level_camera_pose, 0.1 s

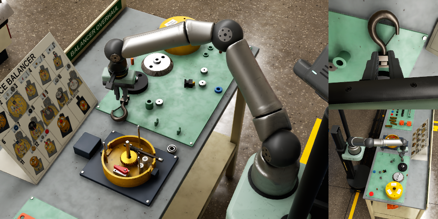R -170 1240 1192, 0 100 3, -99 0 16, 16. Camera 2236, -1 74 67, 100 1 0
R457810548500600503401500516016

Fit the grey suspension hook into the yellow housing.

R458811551501600503403500525016
